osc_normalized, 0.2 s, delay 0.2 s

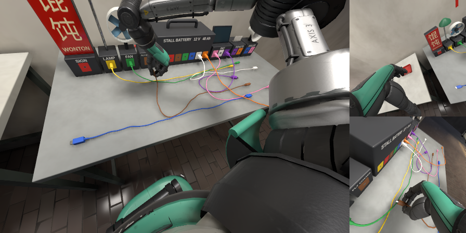R 540 -248 72, 15 17 -97, -28 -94 -20, 6, tips 14 35 125, 24 56 125, 6 56 125, -10 43 56, -22 42 51. L 410 259 440, 0 0 -100, -100 0 0, 96, tips 15 12 123, 21 -106 124, 4 -106 125, -13 -107 122, -28 -104 102. Base. Head -34 46. Camera 154 -46 387, 41 -39 -82, -55 -82 12

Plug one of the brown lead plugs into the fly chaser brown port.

[0.015, -0.002, -0.014, 0.006, -0.003, -0.008, 1.00, 0.000, 0.000, 0.000, 0.000, 0.000, 0.000, 0.000, 0.000, 0.000, 0.000, 0.000, 0.000, 0.000, 0.000, 0.000, 0.000, 0.000, 0.000, 0.000, 0.000, 0.000, -1.00, 0.000, 0.000, 0.000, 0.000, 0.000, 0.000, 0.000, 0.000, 0.000, 0.000, 0.000, 0.000, 0.000, 0.000, 0.000, 0.000, 0.000, 0.000, 0.000, 0.000]
